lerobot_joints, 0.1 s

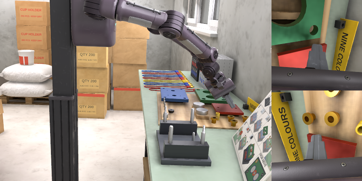R joints 79 7 -117 49 -39 -19 51, 713 -83 80, 57 -5 -82, -81 7 -58, 0. L joints 74 11 -107 47 -35 -17 30, 728 91 79, 57 -5 -82, 82 -7 57, 0. Torso joints 843. Base. Camera 190 -1404 491, 4 97 -26, 100 -3 3
{"right_j1.pos": 79.0, "right_j2.pos": 6.6, "right_j3.pos": -117.5, "right_j4.pos": 49.5, "right_j5.pos": -39.1, "right_j6.pos": -18.9, "right_j7.pos": 51.3, "right_grip.pos": 0, "left_j1.pos": 74.4, "left_j2.pos": 11.4, "left_j3.pos": -107.0, "left_j4.pos": 47.1, "left_j5.pos": -34.8, "left_j6.pos": -16.9, "left_j7.pos": 29.6, "left_grip.pos": 0, "t1.pos": 843.3, "forward.pos": 0.0, "left.pos": 0.0, "turn_left.pos": 0.0}

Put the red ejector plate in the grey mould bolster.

{"right_j1.pos": 77.5, "right_j2.pos": 5.5, "right_j3.pos": -117.8, "right_j4.pos": 47.1, "right_j5.pos": -38.0, "right_j6.pos": -18.6, "right_j7.pos": 50.6, "right_grip.pos": 0, "left_j1.pos": 73.1, "left_j2.pos": 10.1, "left_j3.pos": -107.3, "left_j4.pos": 44.6, "left_j5.pos": -33.6, "left_j6.pos": -16.4, "left_j7.pos": 28.8, "left_grip.pos": 0, "t1.pos": 843.1, "forward.pos": -0.1, "left.pos": -0.2, "turn_left.pos": 0.0}
